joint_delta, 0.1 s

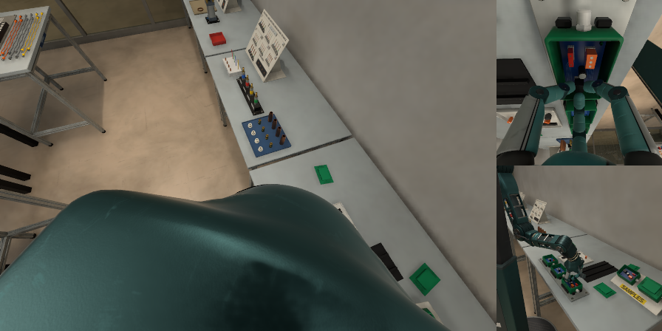R joints 109 13 82 27 -78 150, 27 -362 50, 20 25 -95, -28 94 19, 12, tips 0 -16 153, 14 8 153, -9 5 149. Torso joints 836. Base. Camera 85 26 859, 39 19 -90, 43 -90 0

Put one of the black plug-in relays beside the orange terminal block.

R500500500500500500499t500499500i500500499m500500500 B500500500
